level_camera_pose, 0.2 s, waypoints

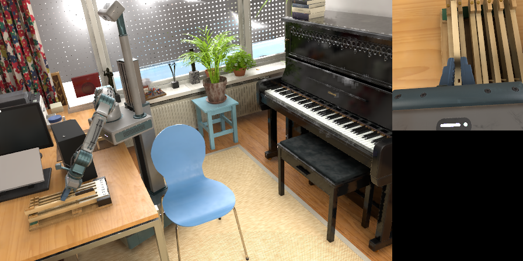R -755 938 1336, -58 78 -22, -36 0 93, 10. Base. Camera 1039, -5 44 90, 99 12 0
R311734584442578478464500593010 B500500500

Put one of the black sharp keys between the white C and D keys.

R311735584442578478464500593000
